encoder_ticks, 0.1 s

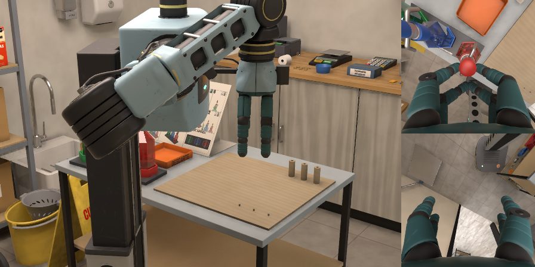R joints 107 104 -69 142 -62 115 134, 241 -341 511, 0 0 -100, 0 100 0, 112, tips 19 -66 131, 19 66 131, -19 66 131, -19 -66 131. L joints -52 3 101 96 50 -99 91, -175 599 270, -3 10 -99, 100 1 -3, 21, tips 18 18 130, 19 -19 131, -19 -4 125, -19 6 126. Torso joints 885. Base. Camera 257 -1265 839, -11 94 -33, 99 11 -1
3261,3229,1259,3664,1346,3356,3572,112,19,-66,131,19,66,131,-19,66,131,-19,-66,131,1459,2086,3200,3138,2620,922,3079,21,18,18,130,19,-19,131,-19,-4,125,-19,6,126,885,0,0,2048

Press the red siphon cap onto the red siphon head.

3262,3227,1261,3665,1349,3357,3575,112,19,-66,131,19,66,131,-19,66,131,-19,-66,131,1463,2088,3193,3127,2616,930,3075,6,18,-12,114,20,27,98,-19,24,104,-19,-23,104,885,0,0,2048
